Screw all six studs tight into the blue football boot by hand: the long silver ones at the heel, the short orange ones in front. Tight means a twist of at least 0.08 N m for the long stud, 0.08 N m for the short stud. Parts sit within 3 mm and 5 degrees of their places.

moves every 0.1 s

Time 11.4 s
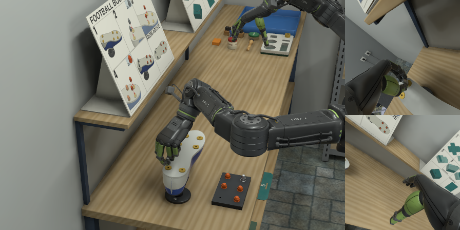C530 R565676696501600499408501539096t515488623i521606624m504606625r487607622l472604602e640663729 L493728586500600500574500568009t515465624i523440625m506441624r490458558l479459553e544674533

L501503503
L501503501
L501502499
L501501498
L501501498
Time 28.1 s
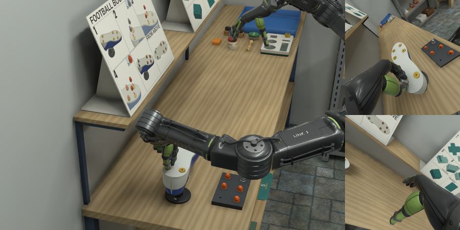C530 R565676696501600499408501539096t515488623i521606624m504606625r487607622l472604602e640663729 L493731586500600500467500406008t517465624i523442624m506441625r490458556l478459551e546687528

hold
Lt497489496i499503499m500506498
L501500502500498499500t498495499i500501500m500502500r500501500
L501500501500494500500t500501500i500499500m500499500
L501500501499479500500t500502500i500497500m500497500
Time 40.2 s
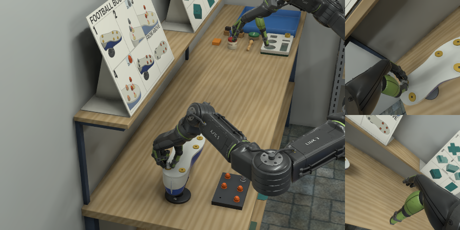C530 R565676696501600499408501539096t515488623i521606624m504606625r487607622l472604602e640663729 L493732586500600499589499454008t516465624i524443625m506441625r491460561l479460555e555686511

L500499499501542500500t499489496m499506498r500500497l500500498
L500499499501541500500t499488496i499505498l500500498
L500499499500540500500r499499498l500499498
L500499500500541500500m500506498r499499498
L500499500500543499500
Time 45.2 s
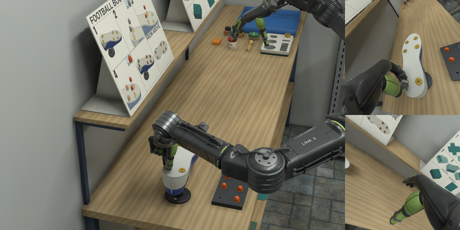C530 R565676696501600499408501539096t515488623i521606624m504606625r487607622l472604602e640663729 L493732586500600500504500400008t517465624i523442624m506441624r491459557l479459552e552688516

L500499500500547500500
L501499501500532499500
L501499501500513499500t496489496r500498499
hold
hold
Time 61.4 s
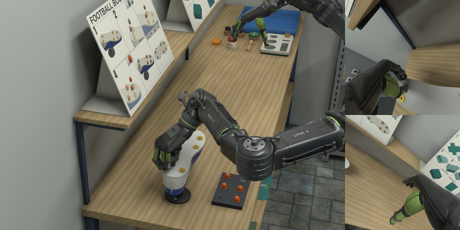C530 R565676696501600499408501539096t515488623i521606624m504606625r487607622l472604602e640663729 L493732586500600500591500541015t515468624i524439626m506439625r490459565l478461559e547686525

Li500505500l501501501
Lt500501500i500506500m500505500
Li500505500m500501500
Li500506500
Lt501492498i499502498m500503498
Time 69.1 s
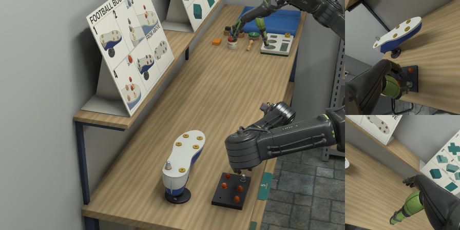C530 R565676696501600499408501539096t515488623i521606624m504606625r487607622l472604602e640663729 L555752608500600500598500521024t515473624i524433625m506434625r490460566l479461559e544694547

hold
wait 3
L500499498
hold
hold
L500500499e499495501
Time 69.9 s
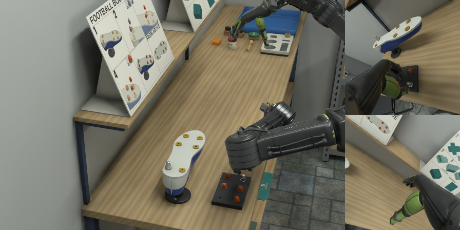C530 R565676696501600499408501539096t515488623i521606624m504606625r487607622l472604602e640663729 L554752607500600500598500521024t515473624i524433625m506434625r490460566l479461559e544694546

L500503499e499495502
L501506499e499496503
L501511498500499500500e499497504
L500515498e500501503
L500514499
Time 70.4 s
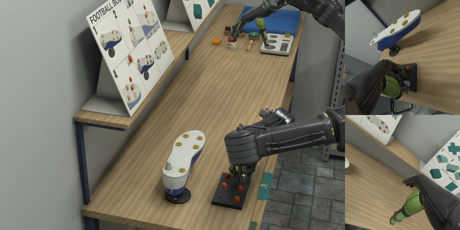C530 R565676696501600499408501539096t515488623i521606624m504606625r487607622l472604602e640663729 L554758607500600500598500522024t515473624i524433625m506434625r490460566l479461559e543693548

L501510499
L501505499
L500502499
hold
L501500499
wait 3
Lt500496500i500505500m500505500
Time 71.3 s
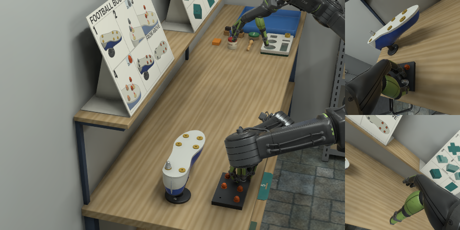C530 R565676696501600499408501539096t515488623i521606624m504606625r487607622l472604602e640663729 L554760607500600500598500522024t515472624i524433625m506434625r490460566l479461559e543694548

hold
Lt500496500i500505500m500505500
Lt500495500i500505500m500505500
Li500505500m500505500
Lt500495500i500505500m500505500
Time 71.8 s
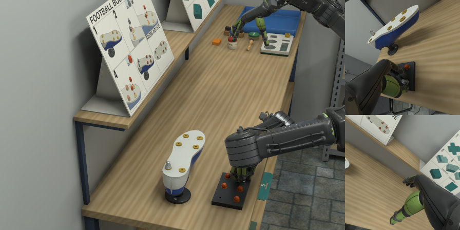C530 R565676696501600499408501539096t515488623i521606624m504606625r487607622l472604602e640663729 L555760607500600500598500522013t515469625i524441626m506442625r490460566l479461559e543694548

Lt500497500i500506500m500505500
Lt500498499i500501499m500501499
Lt500493498i499502499m500502499r500500499
Lt501490497i499503498m500503498r500500497l500500497
L500498499
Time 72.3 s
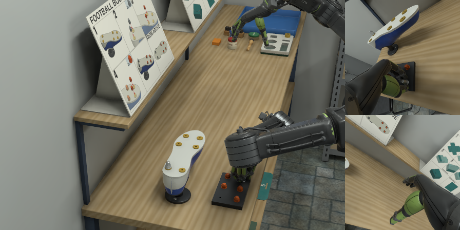C530 R565676696501600499408501539096t515488623i521606624m504606625r487607622l472604602e640663729 L554760607500600500598500522010t515468624i524442625m506443625r490460565l479461559e543694548

L500495499r500500497
L499490499500499500500t500493499r500500497l501499498
L497484498500498500500t500495499m500503499r500500497l501499498e497486499
L491477494500495500500l500499498e496475497
L481472489500490500500i499503499r500499498e496465492
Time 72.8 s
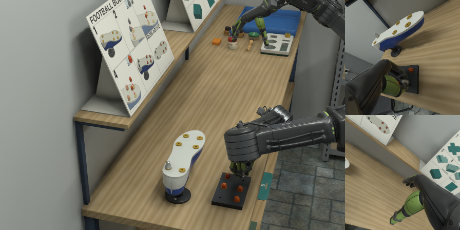C530 R565676696501600499408501539096t515488623i521606624m504606625r487607622l472604602e640663729 L552754606500600500597500526010t515468625i524442625m507443626r490460561l479460555e542688547

L473472486500485500500e498466489
L470475485500483500500e499468488
L470477485500482500500e501472488
L471479485500482500500e502479490
L473480485500481500500e502479492
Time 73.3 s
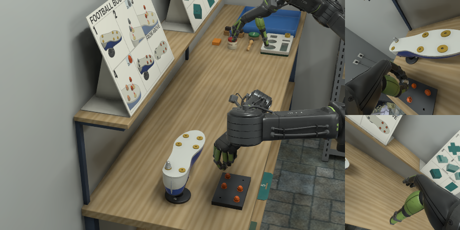C530 R565676696501600499408501539096t515488623i521606624m504606625r487607622l472604602e640663729 L536741598501600500584499555010t515468625i524442625m507443626r490459560l479460554e542672540

L473480486500481500500e503477496
L473480486500481500500e503478498
L472479486500482501500e503483498
L469477485500482501500e503482500
L467479482499481500500e504482499
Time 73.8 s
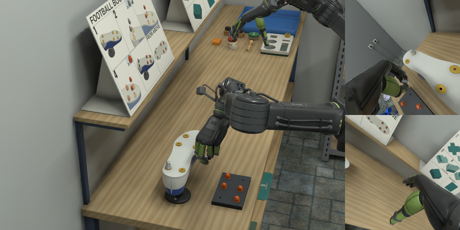C530 R565676696501600499408501539096t515488623i521606624m504606625r487607622l472604602e640663729 L520730591500600500559500581010t515468625i524442625m507443626r490459560l479460554e544661538

L465480482500484500500e503487500
L465487482500489500500
L471497485499493501500
L483508490499497501500t501494498m499503498r499499500
L494510496t501493498r499499499
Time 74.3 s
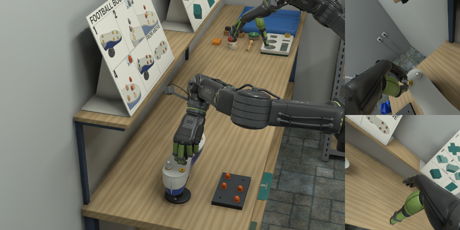C530 R565676696501600499408501539096t515488623i521606624m504606625r487607622l472604602e640663729 L504726583501600500543500590010t515468625i524442625m507443626r490459560l479460554e545659538

L499506498t501494498
L501502500
hold
hold
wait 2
L501499499
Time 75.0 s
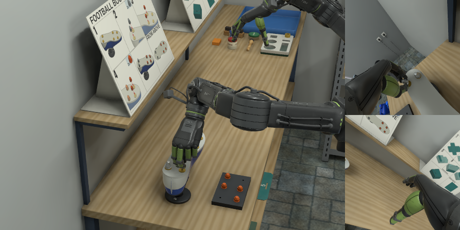C530 R565676696501600499408501539096t515488623i521606624m504606625r487607622l472604602e640663729 L504728582500600500543500590009t515467624i524442625m506444625r490458559l478459554e544660538

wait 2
L501500500
L502501500
L502502500
L501503500
L501502499
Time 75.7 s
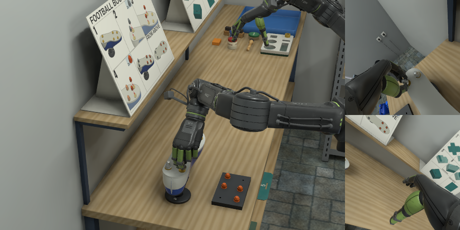C530 R565676696501600499408501539096t515488623i521606624m504606625r487607622l472604602e640663729 L504730583500600500543500590009t515467624i524442625m506444625r490458559l478459554e544661538

L501501498
L501501498t499494499m500502499
L501502499
L501502499
L501501500
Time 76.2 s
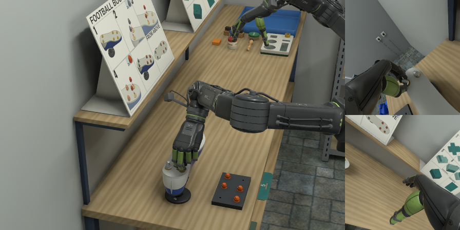C530 R565676696501600499408501539096t515488623i521606624m504606625r487607622l472604602e640663729 L504731582500600500543500590009t514467625i524442625m506444625r490458559l478459554e544661538

hold
hold
hold
L500500500501507500500t502491498i499505499m500504499
L500500500501516500500t502490497r500499498l500499498
L500499500500532500500t502489496i499506498m500505498e506495479
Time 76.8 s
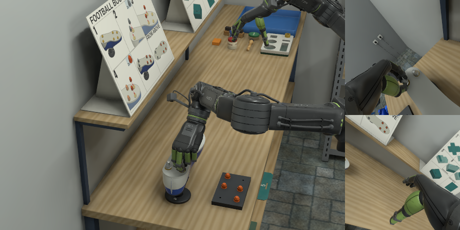C530 R565676696501600499408501539096t515488623i521606624m504606625r487607622l472604602e640663729 L504731582500600500553500585009t515467625i524442626m506444625r490458559l478459554e545661536

L499499500500546500500t502488496i499507497r500499498
L499499500500553500500t501490497r500499498l500500499e515499458
L500499500501554500500t502488497
L501499500501554500500t502486496m500506497e522505455
L501499500500553500500t503485495i499507498
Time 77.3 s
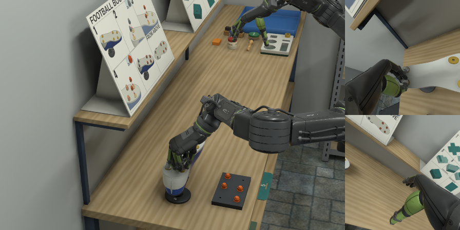C530 R565676696501600499408501539096t515488623i521606624m504606625r487607622l472604602e640663729 L504731582501600500600499506008t514467624i524443625m506444625r490457556l478459551e554661514

L501499501500548501500
L501499501500543500500t502486496
L502499501500539500500e510502486
L502499500501536500500
L501499500500534500500
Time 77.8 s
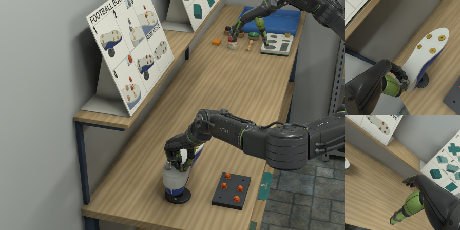C530 R565676696501600499408501539096t515488623i521606624m504606625r487607622l472604602e640663729 L503731582501600500574499432007t515466624i524442626m506444625r490457556l478459551e561664503

L501499500500533500500e498517499
L501499500500535500500e495525502
L502499500500537500500
L502499500500539501500t502487496i498509497l501499499e487519514
L502499500500544500500
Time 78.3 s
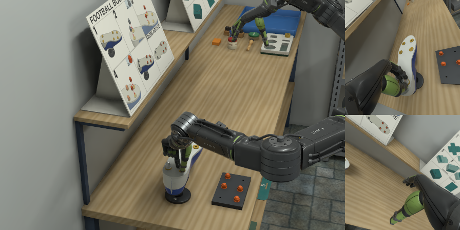C530 R565676696501600499408501539096t515488623i521606624m504606625r487607622l472604602e640663729 L503731583500600500516500401007t515465624i525442626m506444625r490457556l478458551e557674506

L502499500500549500500
L502499500500553500500
L502499500500552500500e476503550
L502499499500534500500t502492497i498507497m499505497
L502498499500513500500t502490497i498508497
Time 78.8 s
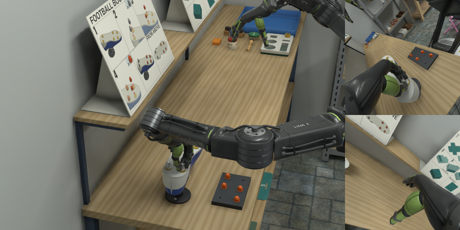C530 R565677696501600499408501539096t515488623i521606624m504606625r487607622l472604602e640663729 L503731583501600501436501423007t515466624i525442626m506444625r490457556l478458551e546678526

Lt502491498i498507498
Lt503489497i498508498
Lt502491497i498506498m500504498
L502499499499498501500t501497499i500503499m500502499
L502500498499494501500t500501500i500499500m500499500
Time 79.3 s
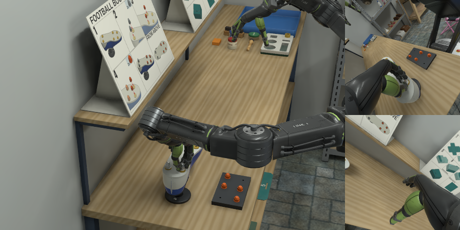C530 R565676696501600499408501539096t515488623i521606624m504606625r487607622l472604602e640663729 L503731583500600500435500424008t515466624i524442626m506444625r490457556l478458551e546678526

L502501498500477500500t500503500i501497500m500497500
L501500498500460500500t500504500i500495500m500495500
L501500498500451500500t501503500e521494458
L501499499500449501500t501501500
L502498500500453501500
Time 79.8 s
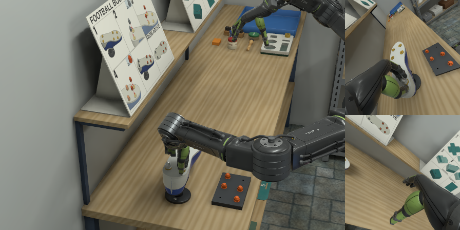C530 R565676696501600499408501539096t515488623i521606624m504606625r487607622l472604602e640663729 L503732582500600499498499400018t515471624i524437626m506439625r490457556l478458551e555676509

L502498501501458501500
L501498501501461501500
L501498501501463501500m500499500e508491491
L501498501501464500500m500498500r500500503l500501501
L502499501500463500500r500501504l501502505
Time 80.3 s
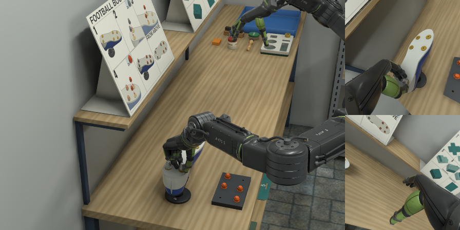C530 R565676696501600499408501539096t515488623i521606624m504606625r487607622l472604602e640663729 L504732583501600500566499425018t515470624i524437626m506438625r490457556l478458551e561672501

L501499500500461501500m501499500r500502507l500502504
L500498500500459501500m501499500l501502506
L499499501500455500500m501498500r500501504l500501504
L500499501500452500500m500499500r500501503
L501498501500450501500r500500502l500500502
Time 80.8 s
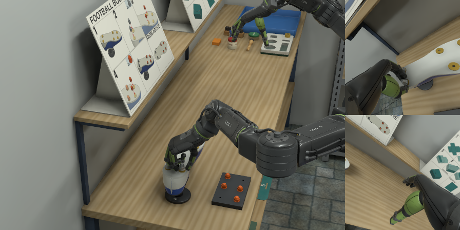C530 R565676696501600499408501539096t515488623i521606624m504606625r487607622l472604602e640663729 L504732583501600500600499495019t515470624i524437626m507436625r490459564l478461558e555672509

L501499501500449500500r500500502e477498541
L501499500500450500500r500500501
L501499500499450500500
L502500500499449499500e485497544
L503500500500453499500e489486542
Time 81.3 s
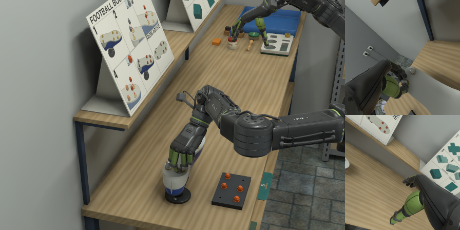C530 R565676696501600499408501539096t515488623i521606624m504606625r487607622l472604602e640663729 L503732583500600501562500579019t515470624i524437626m506436625r490459566l478461559e545671531

L502498500500471499500
Le498493512
L501500499499498500500
hold
hold
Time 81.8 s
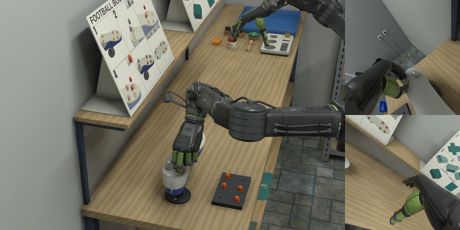C530 R565676696501600499408501539096t515488623i521606624m504606625r487607622l472604602e641663729 L504732583500600500539501592019t515470624i524437626m506436625r490459566l478461559e543667538

hold
L501499500
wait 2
L501499500
hold
L501499500
hold
L501499500501501500500t500495500i500506499m500505500
hold
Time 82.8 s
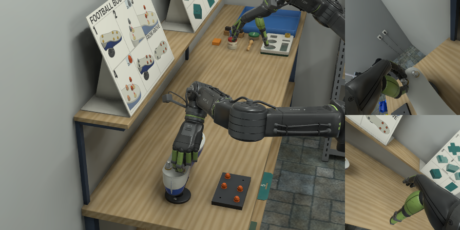C530 R565676696501600499408501539096t515488623i521606624m504606625r487607622l472604602e640663729 L504732583500600500540500592017t515469624i524438626m506437625r490459566l478461559e543667538

L501498499500502500500t500495500m500505500e500495502
L501498499500503500500t500499499i499500499m500500499e501491501
L501499499500510500500t501493497i499502499m500502498r500500498l501500499e502493495
L501499500500522500500t501491497r500500497l501500497
L501498499500535500500t500491497i499504499m500504498
